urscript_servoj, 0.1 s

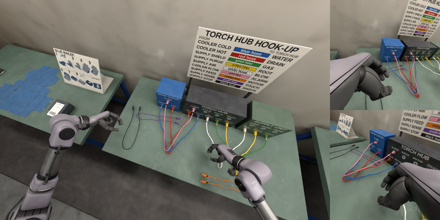R joints -37 35 137 36 -55 25, 290 -256 166, -11 40 -91, 99 10 -7, 23, tips 15 28 124, 22 66 125, 5 66 125, -11 40 66, -27 38 59. L joints 0 42 123 76 -74 28, 421 242 279, -29 -63 -72, -95 27 14, 22, tips 15 -28 124, 22 -66 126, 5 -66 125, -11 -40 66, -27 -38 59. Torso joints 631. Base. Head 0 64. Camera 222 0 873, 44 0 -90, 0 -100 0
servoj([-0.6448, 0.6093, 2.3933, 0.6355, -0.9683, 0.4444]) # right
rq_move(195) # right
set_thumb([0.015, 0.028, 0.124]) # right
set_index([0.022, 0.066, 0.125]) # right
set_middle([0.005, 0.066, 0.125]) # right
set_ring([-0.011, 0.040, 0.066]) # right
set_little([-0.027, 0.038, 0.059]) # right
servoj([-0.0052, 0.7363, 2.1451, 1.3339, -1.2985, 0.4854]) # left
rq_move(195) # left
set_thumb([0.015, -0.028, 0.124]) # left
set_index([0.022, -0.066, 0.126]) # left
set_middle([0.005, -0.066, 0.125]) # left
set_ring([-0.011, -0.040, 0.066]) # left
set_little([-0.027, -0.038, 0.059]) # left
set_torso([0.631])
set_base([0.000, 0.000, 0.0000])
set_head([0.0003, 1.1159])

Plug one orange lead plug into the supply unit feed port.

servoj([-0.7513, 0.3654, 2.3809, 0.3884, -0.9446, 0.2743]) # right
rq_move(194) # right
set_index([0.023, 0.066, 0.125]) # right
set_middle([0.005, 0.066, 0.126]) # right
set_ring([-0.012, 0.040, 0.066]) # right
servoj([-0.0042, 0.7338, 2.1449, 1.3322, -1.3003, 0.4852]) # left
set_base([0.000, 0.000, -0.0001])
set_head([0.0015, 1.1158])
